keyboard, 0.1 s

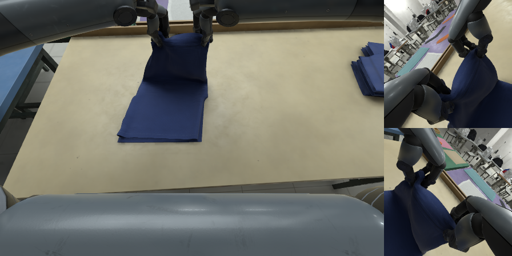R 36 328 475, 3 100 -7, -38 8 92, 0, tips 16 46 120, 25 60 125, 6 61 124, -13 54 121. L -100 327 475, -1 100 -4, -43 -4 -90, 0, tips 18 -44 121, 25 -60 125, 6 -59 124, -13 -54 121. Base. Head 0 62. Camera 511, 0 89 46, 100 0 0

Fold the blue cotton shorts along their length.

R> r1 s1 L> r1 s1 B -23 0 0.0
